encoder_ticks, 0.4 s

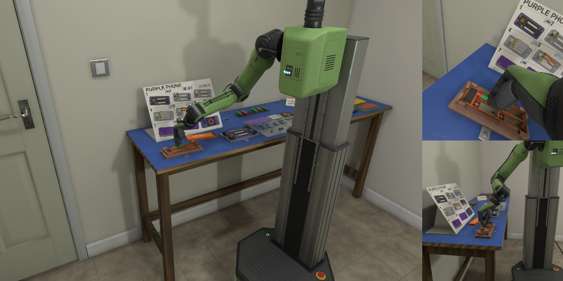R joints -15 40 104 -87 111, 348 -470 48, 19 -2 -98, -11 -99 0, 0, tips 15 39 124, 17 50 125, 6 43 69, -10 42 60. Torso joints 816. Base. Camera 1040 704 722, -55 -71 -44, -79 61 1
1875,2502,3229,1056,3314,0,15,39,124,17,50,125,6,43,69,-10,42,60,816,0,0,2048

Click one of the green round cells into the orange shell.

1884,2486,3191,1086,3303,0,15,43,123,18,49,124,6,43,69,-10,42,60,814,0,0,2048
